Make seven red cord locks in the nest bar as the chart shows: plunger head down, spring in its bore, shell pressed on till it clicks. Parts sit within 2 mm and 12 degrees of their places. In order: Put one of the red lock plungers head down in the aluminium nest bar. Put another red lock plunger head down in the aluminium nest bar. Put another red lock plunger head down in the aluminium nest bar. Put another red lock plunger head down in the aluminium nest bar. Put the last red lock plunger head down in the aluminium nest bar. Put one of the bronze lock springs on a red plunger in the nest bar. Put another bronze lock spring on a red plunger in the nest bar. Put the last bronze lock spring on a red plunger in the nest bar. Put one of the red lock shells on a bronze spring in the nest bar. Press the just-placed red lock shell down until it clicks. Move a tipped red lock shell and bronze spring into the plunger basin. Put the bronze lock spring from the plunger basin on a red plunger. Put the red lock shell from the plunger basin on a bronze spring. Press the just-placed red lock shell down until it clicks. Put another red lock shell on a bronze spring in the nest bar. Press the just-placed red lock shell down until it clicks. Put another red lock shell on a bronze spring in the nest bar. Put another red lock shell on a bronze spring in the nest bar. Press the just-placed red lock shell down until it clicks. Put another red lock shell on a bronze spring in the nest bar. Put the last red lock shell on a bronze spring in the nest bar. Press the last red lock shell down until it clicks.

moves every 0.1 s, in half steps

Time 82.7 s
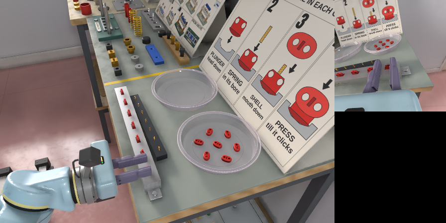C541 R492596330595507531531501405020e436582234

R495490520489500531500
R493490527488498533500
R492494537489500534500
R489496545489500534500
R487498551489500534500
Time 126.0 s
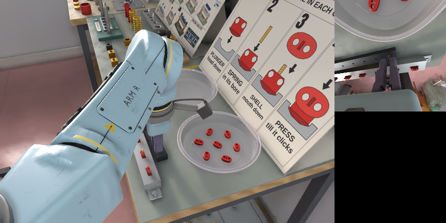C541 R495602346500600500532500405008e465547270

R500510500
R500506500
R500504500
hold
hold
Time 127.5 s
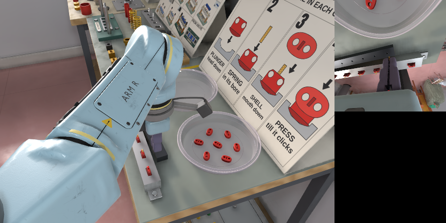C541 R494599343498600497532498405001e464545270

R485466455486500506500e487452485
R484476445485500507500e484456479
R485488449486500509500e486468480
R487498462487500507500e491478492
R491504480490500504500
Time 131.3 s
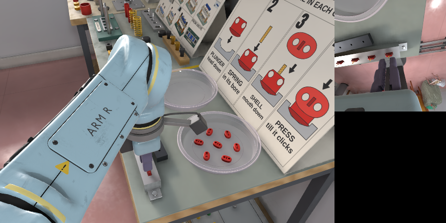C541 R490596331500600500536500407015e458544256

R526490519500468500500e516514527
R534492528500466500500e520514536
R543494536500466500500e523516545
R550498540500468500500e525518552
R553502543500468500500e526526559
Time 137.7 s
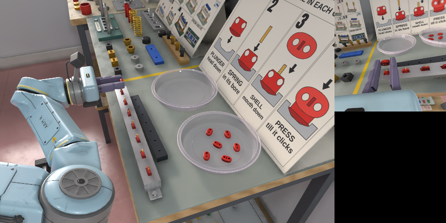C541 R473593391595503532532498405021e467587306

R493512502
R497506500
hold
hold
R500500500
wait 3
R500504500500498503500
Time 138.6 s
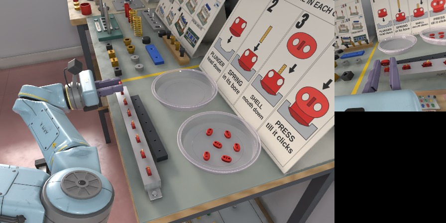C541 R472594391595500532532499405021e466589306

R500508500499496504500
R500510500
R500510500499498501500
R500508500
R500504500
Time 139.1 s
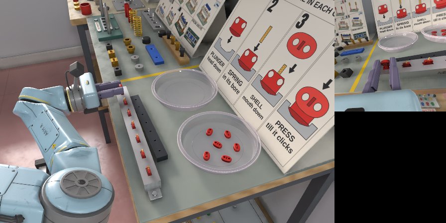C541 R472596391594502535535499406021e466587305

hold
R500502500500500500510
hold
hold
hold
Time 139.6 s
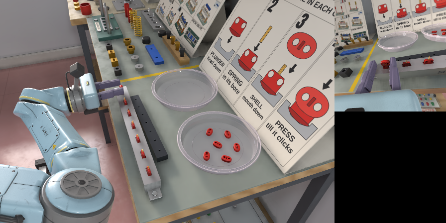C541 R472597391594502535535499406031e466588305

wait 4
R501498499
R501494499500500500497
R501490499
R500488500
R500486500e503490503
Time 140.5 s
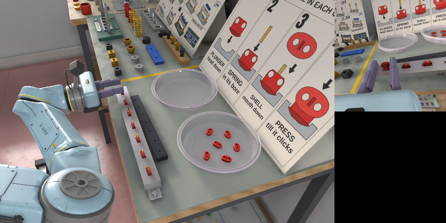C541 R472595391594502535535499406028e467587305

R497490506501504499500
R496494510503506497500
R497498509503504497500
R500500503501502499500
hold
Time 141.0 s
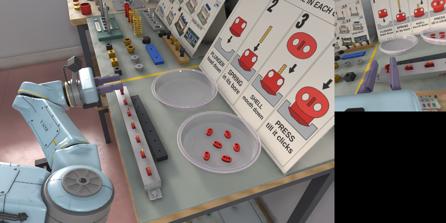C541 R471593392595500532532500405028e466589308

R500500500
hold
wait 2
R500500500500500500485
hold
hold
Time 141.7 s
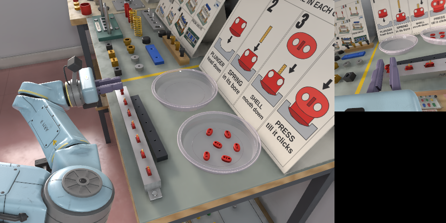C541 R471593392595500532532500405013e466590308

hold
hold
R500502500
R500504500
R500504500
R500504500
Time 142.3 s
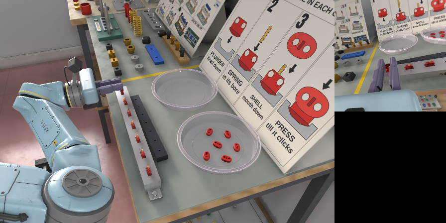C541 R471594392595500532532500405013e466590308

R500504500
R500506500
R500506500
hold
hold
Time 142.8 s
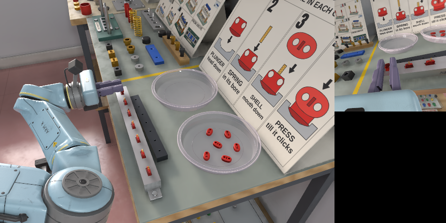C541 R471595392595500532532500405013e466590307

hold
hold
hold
R500496500
R500494500500500500507
hold
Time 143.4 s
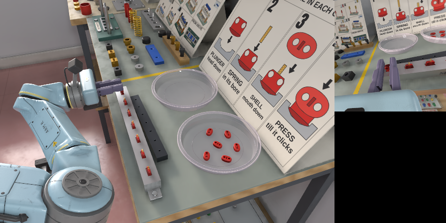C541 R471595392595500532532500405016e466590307

hold
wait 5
R500500500500500500493
hold
hold
hold
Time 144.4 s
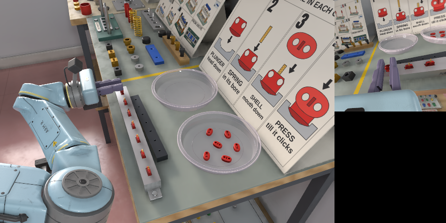C541 R471594392595500532532500405013e466590307

R500502500
R500504500
R500506500
R500506500
hold
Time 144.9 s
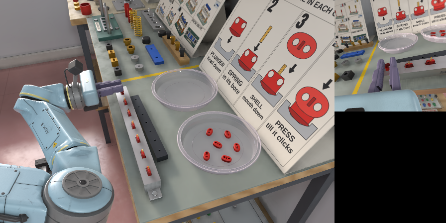C541 R471595392595500532532500405013e465590307

R500502500
hold
hold
R500498500
R500494500
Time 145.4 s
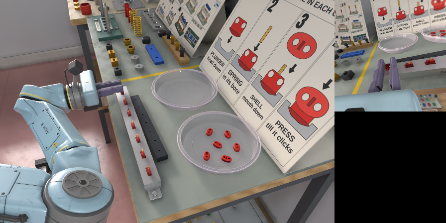C541 R471595392595500532532500405013e465591307

R500494500500500500515
hold
hold
hold
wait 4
R500492500
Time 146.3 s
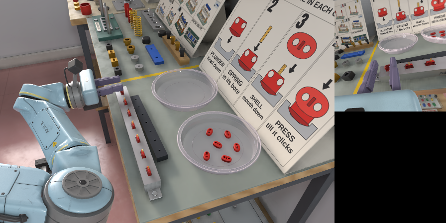C541 R471595392595500532532500405028e465590307

R501484499500500503500
R503484497502500516500e503494494
R507488496503500528500
R514492491506502534500
R521494487505504535500e502492480
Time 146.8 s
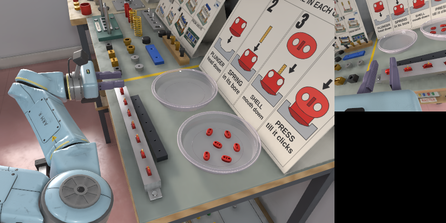C541 R473591391594516531530508405028e465591305

R528496483505504535500e512462476
R532496478505504535500e516442469
R535500475505506535500e516438460
R541500472505506535500
R545500471503506534500
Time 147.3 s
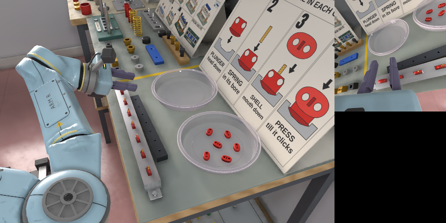C541 R482591385585544528521521404028e469578296

R549502467502508535500
R550504465502510535500
R553504465502510535500e495492462
R553504465502510535500
R555506464502512535500
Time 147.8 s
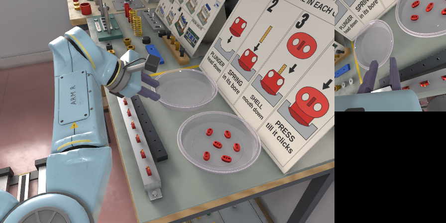C541 R496592376568569523505527404028e468573286

R555506464501512534500e498486479
R550508465499512533500e500488489
R549508467499512533500e501484496
R548508468498514531500e503480500
R546510470498514531500e504478507
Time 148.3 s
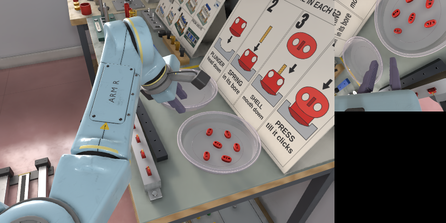C541 R510594367546588515485525404028e468569283

R545510471496514533500e506474511
R538508472495516531500e506476517
R534508477495516531500e509476528
R528508483493516530500e509474534
R524510484492516531500
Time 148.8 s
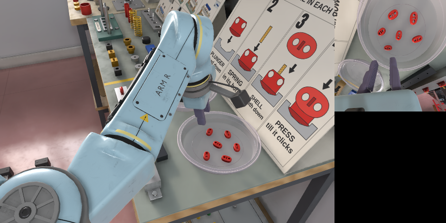C541 R520597360519598506465513407028e470562288

R515508490492516531500
R510508493492516528500
R506508497495510517500
R501508499
hold
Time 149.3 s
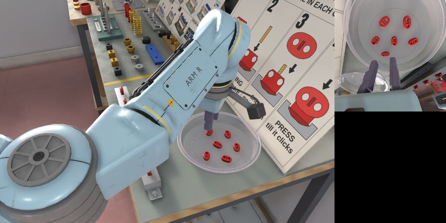C541 R522599358500600500454500411028e471557296

hold
hold
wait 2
R504518501
R504534501e500528506
R504534501e499532504
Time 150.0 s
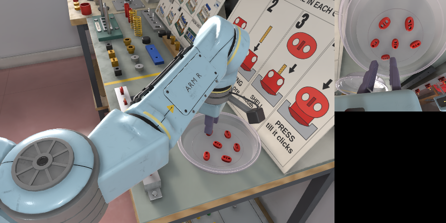C541 R523603359500600500454500411028e471560297

R500522500
R500512500
R500508500
hold
hold
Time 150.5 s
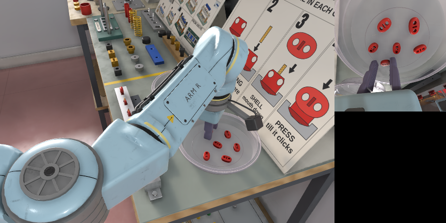C541 R523607359500600500454500411028e471563297

R501500499500500500491
hold
R500500500
hold
R500500500500500500496
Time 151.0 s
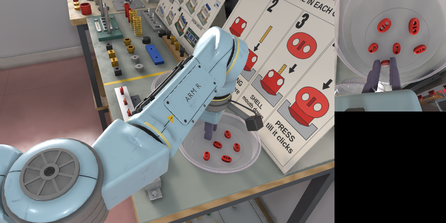C541 R523607359500600500454500411021e471563297

hold
hold
hold
R500492500
R500484500500498497500
R497480500504492487500
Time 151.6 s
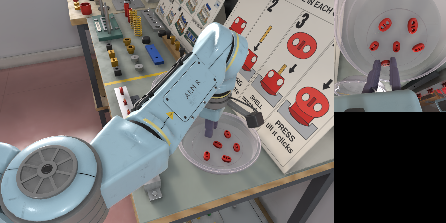C541 R523604359502600500455501410021e471562297

R493482504507488476500
R487482507508486472500e491522455
R482482510508484469500e491528458
R476482510508484469500e491524461
R471482513507484470500e491520466
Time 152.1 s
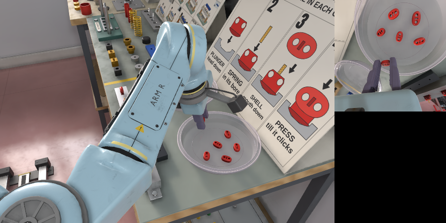C541 R518599361529595510471518406021e469566286

R465482516505484469500e491520472
R461484518504484467500e491520475
R459486519504486467500e493520482
R458486521502486469500e494518489
R454488522501486467500e494518492
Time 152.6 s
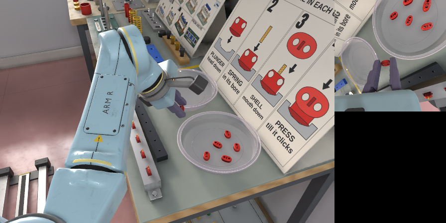C541 R507595366554582518492527404021e467572279

R451488522501488467500e496516496
R449488523499488466500e499514504
R451490525499488466500e499520507
R451492525499490466500e500516514
R452494523498490465500e505494515
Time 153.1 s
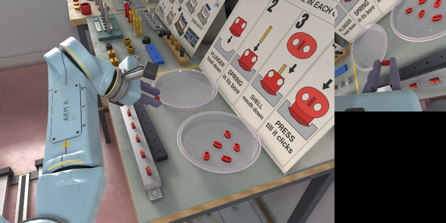C541 R494592372575561525511526404021e466576280

R452494523498490465500e509476520
R455494521497492466500
R458496521497492466500
R461500520495494465500
R465502516495496465500
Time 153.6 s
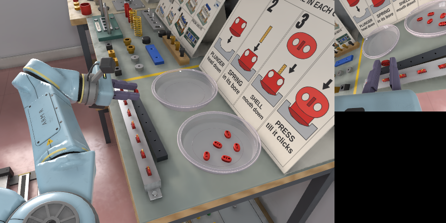C541 R482591378589535530525517405021e468576287

R469502515495496465500
R473504513495496465500
R479506510495496465500e495530520
R486508506495498465500
R490510504495498468500
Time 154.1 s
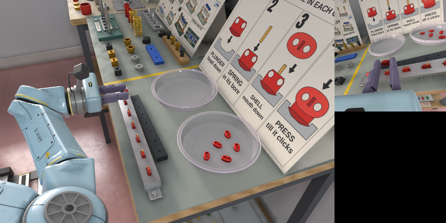C541 R476592380595509531531505405021e467583293

R492510503498500479500
R494510500498500493500
R497506500499500499500
hold
hold
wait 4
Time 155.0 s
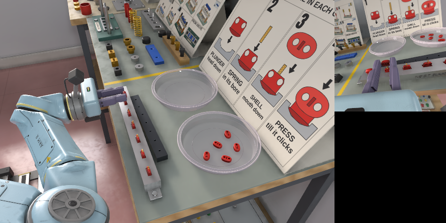C541 R475594381595500532532500405021e467584295

R500506500500500503500
R500510500499502504500
R500510500
R500510500
R500510500
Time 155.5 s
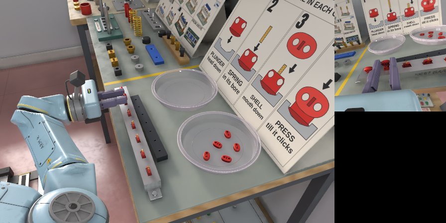C541 R475596381595501531531500405021e466586295

R500508500
hold
R500504500500500500510
hold
hold
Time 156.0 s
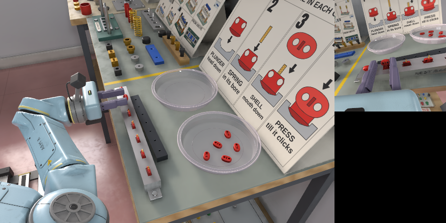C541 R475597381595501531531500405031e466586295

hold
hold
hold
hold
R500500497
R500498497
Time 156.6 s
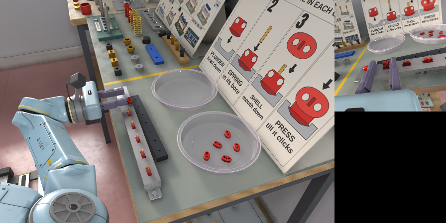C541 R475597381595501531531500405031e466586295

R501494499500500500497
R500490500
R500488500
R500488500
R500490506
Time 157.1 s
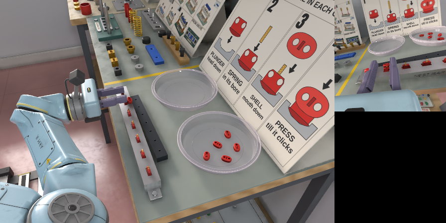C541 R475594380595501531531500405028e466585295

R497494511500498497500
hold
hold
hold
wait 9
R496500493500500500512
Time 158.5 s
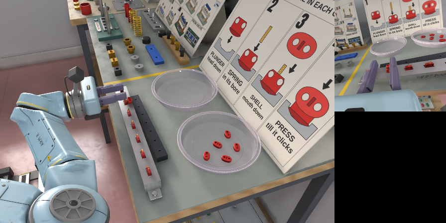C541 R475593382595500532532500405028e467585296

R491500486e498502490
R490502485e498502490
R491502486
R493500490
hold
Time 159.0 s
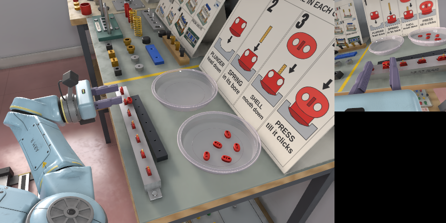C541 R473594378595500532532500405040e466586293

hold
hold
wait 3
R500498500496500516489
R501496501491500530500
R501494501488500536500e501498496
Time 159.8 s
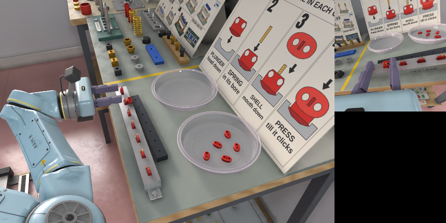C541 R473593379594511531532500405033e466587293

R503496500488500536500e506482500
R503496500489500534500e511464503
R501496501489500534500e517446503
R503496503488500536500e517432505
R503496503488500536500
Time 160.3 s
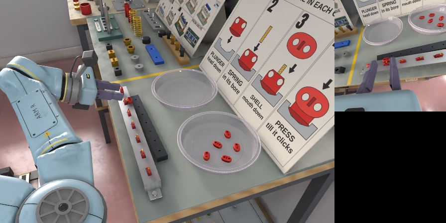C541 R473592379587541529532500405029e469576293

R504496501488500536500
R504498501488500536500
R504498501488500536500e506464497
R503498503491500536500
R503498503489500534500e503476503
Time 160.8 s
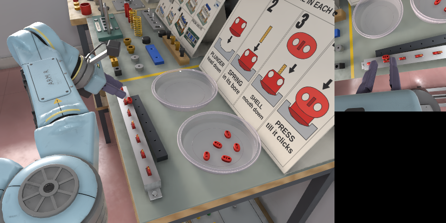C541 R474592379566572522532500405029e470565293

R503500503489500534500
R506500503488500536500e503480503
R504500501488500536500
R503500503488500536500e502482513
R504500501489500534500
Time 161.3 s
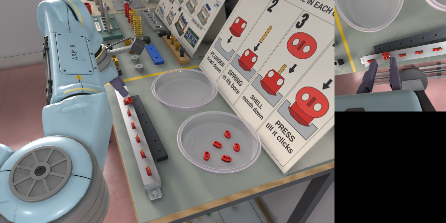C541 R475592380539591513532500405029e471559295

R506502503489500534500
R506502503488500536500
R503502503488500536500e503486520
R503502500489500534500
R504502501489500534500
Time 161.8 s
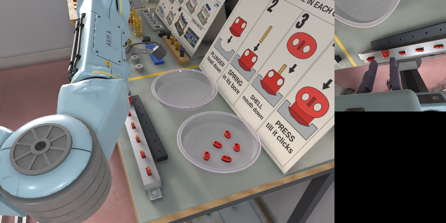C541 R476592380507600502532500405029e471555299

R503502503486500534500e500486525
R501504501486500534500
R501504501488502536500
R501502501489502534500e501488531
R503504500489500531500
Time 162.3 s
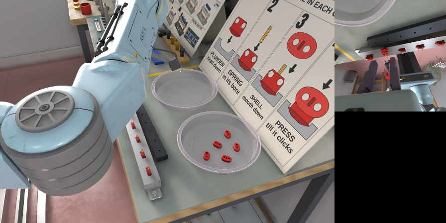C541 R477593381474596491532500405029e472551307

R500508500493500519500
R500508500
hold
R500502500500500500500
hold
hold
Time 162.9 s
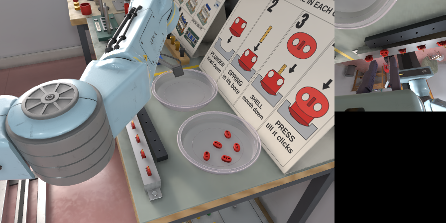C541 R477594381466593488532500405029e472551309

hold
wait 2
R497512500
R494526500
R497528500e503528500
R500520500
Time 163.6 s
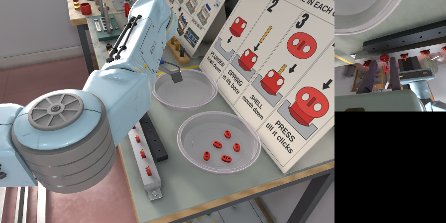C541 R476599381466593488532500405029e472554309

R500514500
R500508500
hold
hold
R499500501500500500489
hold
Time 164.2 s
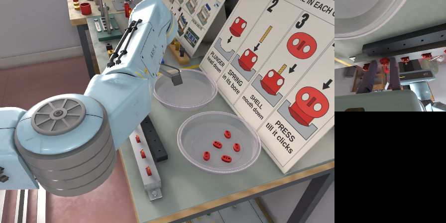C541 R476600381466593488532500405029e472556309

R500500500
hold
R500500500500500500495
hold
hold
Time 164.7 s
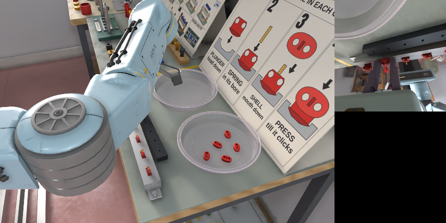C541 R476600381466593488532500405021e472556309

hold
R500496500
R503492500
R504486501
R506484503
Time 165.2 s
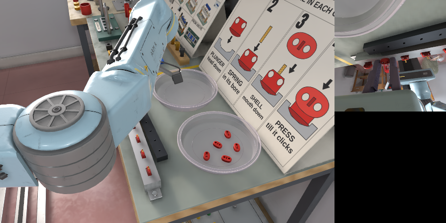C541 R477599381466593488532500405021e472554309

R517482508503500494500
R530484512504500490500e500496514
R536492518503500491500e499502521
R537498519501500493500e498504523
R537498519501500493500e498506525
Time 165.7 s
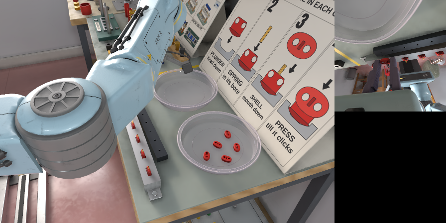C541 R484596385472595490532500405021e471553314

R538500518501500493500
R540504519503500494500
R541506521504500493500
R544508520501500493500
R543506522501498493500e495512540
